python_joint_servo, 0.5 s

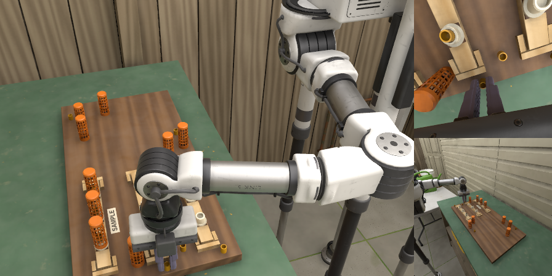R joints -88 85 90 106 94 92 79, 638 283 42, 0 0 -100, -99 10 0, 11. Torso joints 647. Base. Camera 708 753 702, -24 -75 -62, -95 30 0
arm.servo_j([-1.544, 1.486, 1.562, 1.850, 1.647, 1.604, 1.370])
arm.gripper.move(0.011)
torso.move(0.647)
base.move(0.000, 0.000, 0.000)

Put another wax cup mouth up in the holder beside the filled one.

arm.servo_j([-1.512, 1.556, 1.478, 1.895, 1.553, 1.665, 1.292])
arm.gripper.move(0.010)
